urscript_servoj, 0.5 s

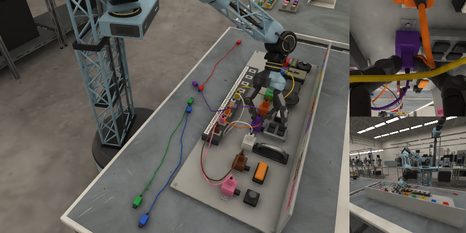R joints 54 64 49 90 -85 71 46, 714 -418 75, -10 -49 -87, 96 -27 5, 12, tips 0 -20 174, 30 95 176, 0 16 177, -30 94 176. Torso joints 634. Base. Camera 528 -1200 773, -13 71 -69, 98 18 0
servoj([0.9375, 1.1177, 0.8595, 1.5723, -1.4912, 1.2379, 0.7955])
rq_move(235)
set_thumb([0.000, -0.020, 0.174])
set_index([0.030, 0.095, 0.176])
set_middle([0.000, 0.016, 0.177])
set_ring([-0.030, 0.094, 0.176])
set_torso([0.634])
set_base([0.000, 0.000, 0.0000])

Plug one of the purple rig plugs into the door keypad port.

servoj([0.9375, 1.1210, 0.8588, 1.5704, -1.4904, 1.2373, 0.7918])
rq_move(188)
set_thumb([0.000, -0.034, 0.177])
set_index([0.030, 0.123, 0.158])
set_middle([0.000, 0.032, 0.179])
set_ring([-0.030, 0.125, 0.156])
set_base([0.000, 0.000, -0.0001])
